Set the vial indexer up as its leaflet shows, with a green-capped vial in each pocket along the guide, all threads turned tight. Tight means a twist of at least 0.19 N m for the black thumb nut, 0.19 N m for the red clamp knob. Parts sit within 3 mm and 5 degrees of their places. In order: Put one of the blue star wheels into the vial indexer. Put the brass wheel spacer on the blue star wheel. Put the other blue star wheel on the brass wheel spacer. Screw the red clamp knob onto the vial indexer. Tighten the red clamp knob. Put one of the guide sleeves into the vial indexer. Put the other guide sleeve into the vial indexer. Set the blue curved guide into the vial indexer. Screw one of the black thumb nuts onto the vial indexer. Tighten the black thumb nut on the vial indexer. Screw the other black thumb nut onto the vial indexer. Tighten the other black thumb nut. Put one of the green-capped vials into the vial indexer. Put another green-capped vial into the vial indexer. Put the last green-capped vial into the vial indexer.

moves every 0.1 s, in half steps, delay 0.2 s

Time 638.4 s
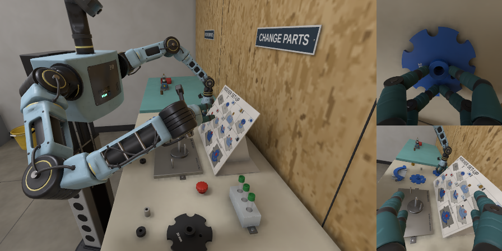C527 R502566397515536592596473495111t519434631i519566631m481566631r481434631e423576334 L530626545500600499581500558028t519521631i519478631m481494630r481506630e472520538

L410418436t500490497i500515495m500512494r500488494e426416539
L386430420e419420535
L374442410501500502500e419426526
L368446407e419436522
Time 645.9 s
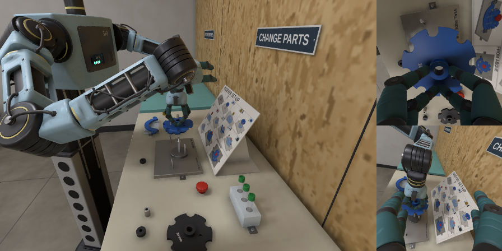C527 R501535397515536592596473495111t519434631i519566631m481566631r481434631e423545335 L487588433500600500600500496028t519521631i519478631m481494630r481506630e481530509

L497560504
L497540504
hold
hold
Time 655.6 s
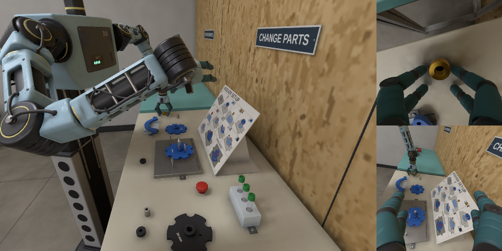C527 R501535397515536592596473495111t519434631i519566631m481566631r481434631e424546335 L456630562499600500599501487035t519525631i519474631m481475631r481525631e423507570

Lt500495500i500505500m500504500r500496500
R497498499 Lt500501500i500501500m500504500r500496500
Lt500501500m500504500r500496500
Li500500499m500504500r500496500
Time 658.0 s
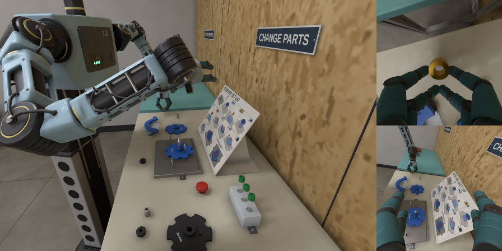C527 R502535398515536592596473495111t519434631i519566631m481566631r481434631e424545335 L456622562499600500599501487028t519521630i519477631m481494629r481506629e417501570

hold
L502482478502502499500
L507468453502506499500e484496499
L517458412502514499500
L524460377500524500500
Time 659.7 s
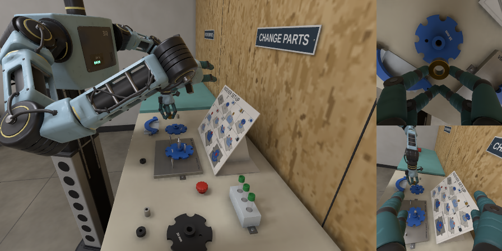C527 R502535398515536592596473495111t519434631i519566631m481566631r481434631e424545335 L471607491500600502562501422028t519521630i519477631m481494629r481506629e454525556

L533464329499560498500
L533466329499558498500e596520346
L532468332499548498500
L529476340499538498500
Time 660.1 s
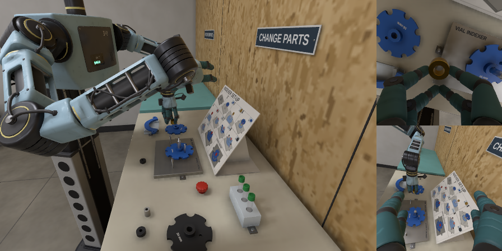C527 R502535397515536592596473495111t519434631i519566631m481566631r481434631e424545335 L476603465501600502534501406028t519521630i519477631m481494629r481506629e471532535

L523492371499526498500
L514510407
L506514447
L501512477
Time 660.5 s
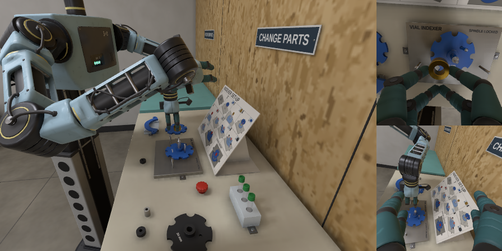C527 R502535397515536592596473495111t519434631i519566631m481566631r481434631e424545335 L481600441501600502514502401028t519521630i519477631m481494629r481506629e479533514

hold
hold
hold
L498498501499500498500
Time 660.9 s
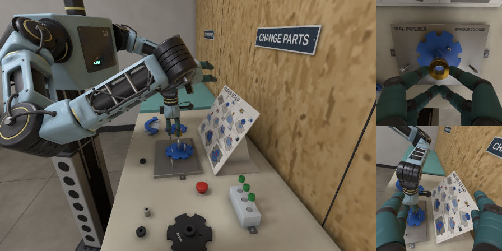C527 R501535397515536592596473495111t519434631i519566631m481566631r481434631e423545335 L482601436502600502513502401028t519521630i519477631m481494629r481506629e479534511

L498498501
hold
L499500503500500500500
L502502504499500503500
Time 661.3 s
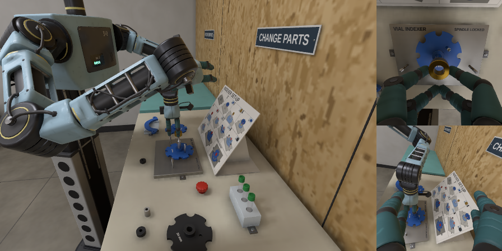C527 R502535397515536592596473495111t519434631i519566631m481566631r481434631e423545335 L482602436502600501513501401028t519521630i519477631m481494629r481506629e479534511

L503506505499500507500
L503512505
L502516504
L499518503
L499518503
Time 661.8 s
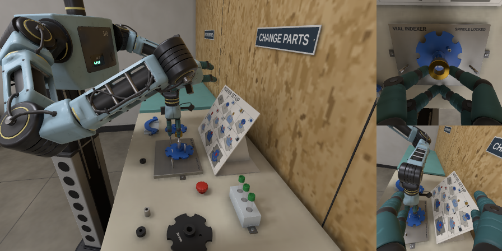C527 R502535397515536592596473495111t519434631i519566631m481566631r481434631e423545335 L483603437499600501513501401028t519521630i519477631m481494629r481506629e479535511

L499526503
L499534503
L498542501
L498544501
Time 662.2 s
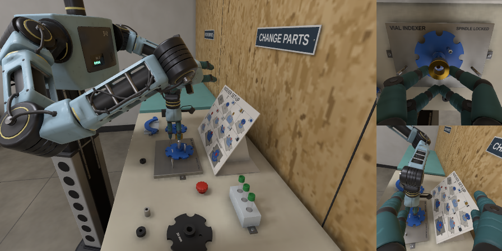C527 R502535397515536592596473495111t519434631i519566631m481566631r481434631e423545335 L483606437499600501513501401028t519521630i519477631m481494629r481506629e478537511

L497546504
L496546502t500493498i500516494
L498536501
L498524501
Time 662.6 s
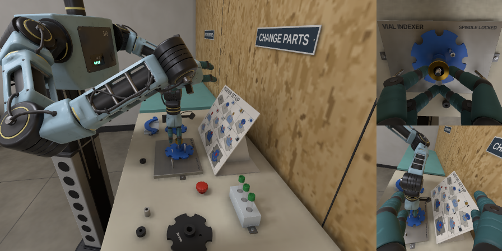C527 R501535397515536592596473495111t519434631i519566631m481566631r481434631e423545335 L483613437499600501513501401027t519521630i519477631m481494629r481506629e477539510

L498514501
hold
hold
hold
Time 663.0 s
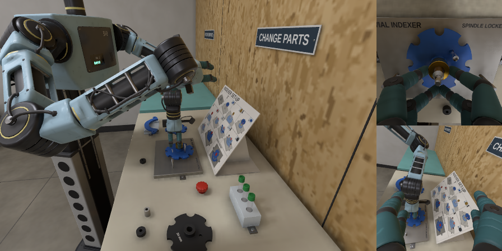C527 R501535397515536592596473495111t519434631i519566631m481566631r481434631e424545335 L483618437499600501513501401027t519521630i519478630m481494629r481506629e476541509

hold
Lt500496499i500508498m500504498r500496498
Lt500499500i500499500m500501500r500501500
Lt500502500i500498500m500498500r500502500
Lt500504500i500496500m500496500r500504500
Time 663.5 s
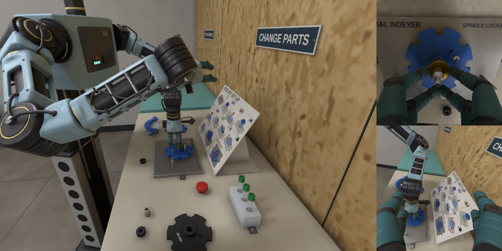C527 R502535397515536592596473495111t519434631i519566631m481566631r481434631e424545335 L483618437499600501513501401028t519521630i519477631m481494629r481506629e476541509

Lt500509500i500493500m500485501r500514501
Li500492500m500482501r500517501
Lt500502501i500496501m500484502r500516502
Li500502500m500490501
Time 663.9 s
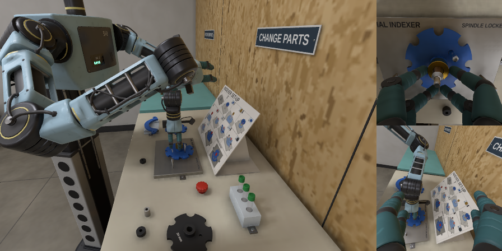C527 R502535397515536592596473495111t519434631i519566631m481566631r481434631e423545335 L483618437499600501513501401039t519527631i519472631m481487629r481514630e476541509

Lt500498500m500495501
hold
Lm500498500r500502500
hold
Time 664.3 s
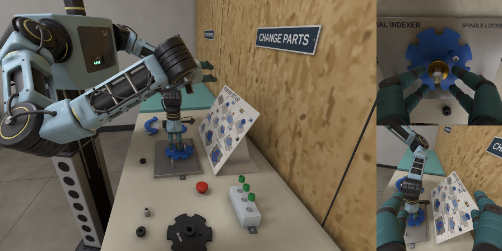C527 R502535397515536592596473495111t519434631i519566631m481566631r481434631e423545335 L483618437499600501513501401040t519527631i519472631m481474631r481526631e476541509

Lm500499500
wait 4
L498500505
hold
hold
hold
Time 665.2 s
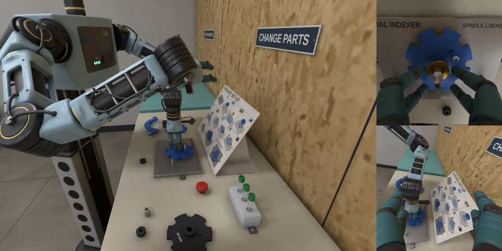C527 R502535397515536592596473495111t519434631i519566631m481566631r481434631e423545335 L483618437499600501513501401039t519527631i519472631m481473631r481528631e476541510

hold
L496476502
L498450501
L498426501
L499414507t500501500i500499500m500499500r500501500
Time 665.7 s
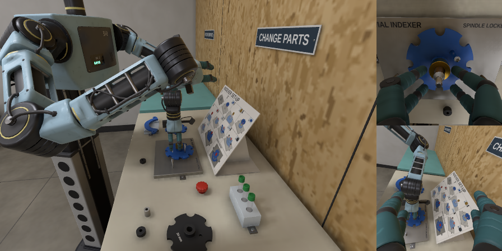C527 R502535397515536592596473495111t519434631i519566631m481566631r481434631e423545335 L483617437499600501513501401039t519527631i519472631m481473631r481528631e476540510

L498418535500490500500
L494432571501476502500
L491458608502454499500
L490484636502434499500
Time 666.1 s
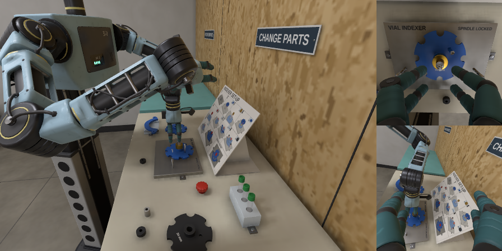C527 R502535397515536592596473495111t519434631i519566631m481566631r481434631e423546335 L483606438499600501513501401040t519528631i519472631m481472631r481528631e478536513

L488504650502420499500
L487518656500412500500
L487524656500408500500
L487530656500406500500
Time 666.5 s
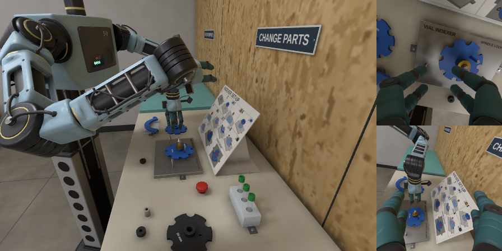C527 R502535397515536592596473495111t519434631i519566631m481566631r481434631e423546335 L482601456500600500541500409041t519528631i519471631m481472631r481528631e473533530

L488536653503406501500
L488542650503410501500
L486554642502418499500
L488564628500428500500
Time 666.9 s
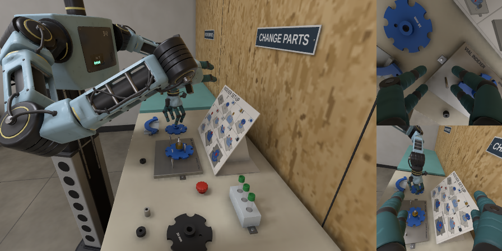C527 R502535397515536592596473495111t519434631i519566631m481566631r481434631e424546335 L480605479500600500579500439041t519528631i519471631m481472631r481528631e460529550

L489568596500450500500
L494564562500470500500
L496544531502486499500
L498524513
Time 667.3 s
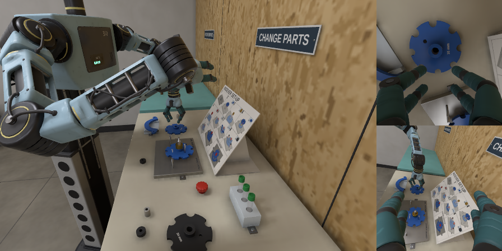C527 R501535398515536592596473495111t519434631i519566631m481566631r481434631e424545335 L479616500500600500597500477041t519528631i519471631m481472631r481528631e447525560

hold
hold
hold
hold
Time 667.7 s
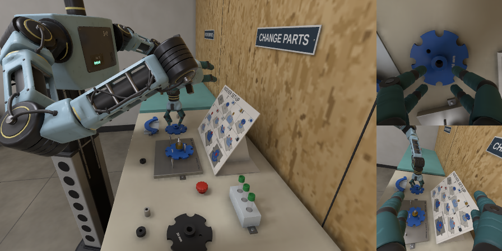C527 R502535397515536592596473495111t519434631i519566631m481566631r481434631e424545335 L479620503500600500598500481041t519528631i519471631m481472631r481528631e446526560

hold
hold
L499500498
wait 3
L497520499
L497540499e514514488
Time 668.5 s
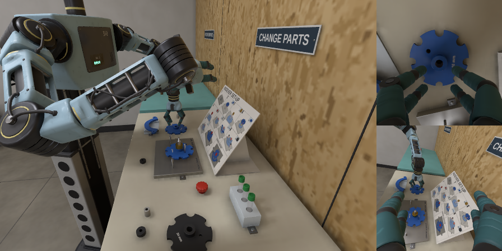C527 R502535397515536592596473495111t519434631i519566631m481566631r481434631e424545335 L479620503500600500598500481041t519528631i519471631m481472631r481528631e447526560

L497550499498498501500
L497546499
L498530501
hold
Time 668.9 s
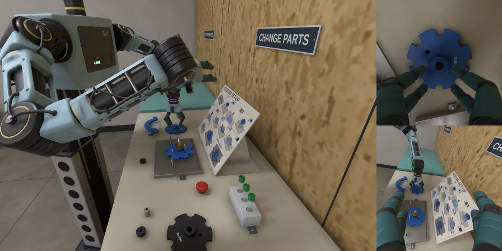C527 R502535397515536592596473495111t519434631i519566631m481566631r481434631e424545335 L479626503500600500598500481041t519528631i519471631m481472631r481528631e448528558

hold
Lt500496500i500505500m500505500r500495500
L497500499
Lt500496500
